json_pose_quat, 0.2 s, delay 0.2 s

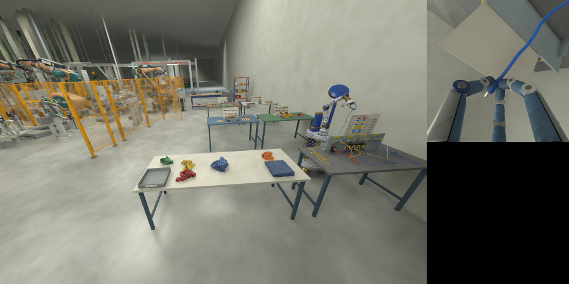R 435 13 608, 77 1 -64, -10 99 -11, 6, tips 0 -15 145, 6 6 144, -5 7 142. Base. Camera 2444 -2114 1149, -90 2 -43, 4 100 -4
{"arm": {"position": [0.435, 0.013, 0.608], "rotation": [0.424, -0.071, 0.902, -0.029], "gripper": 0.006, "thumb": [0.000, -0.015, 0.145], "index": [0.006, 0.006, 0.144], "middle": [-0.005, 0.007, 0.142]}, "base": [0.000, 0.000, 0.000]}

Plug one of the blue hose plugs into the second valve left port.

{"arm": {"position": [0.431, 0.004, 0.657], "rotation": [0.480, -0.070, 0.874, -0.035], "gripper": 0.010, "thumb": [0.000, 0.007, 0.132], "index": [-0.015, -0.009, 0.126], "middle": [0.013, -0.008, 0.127]}}
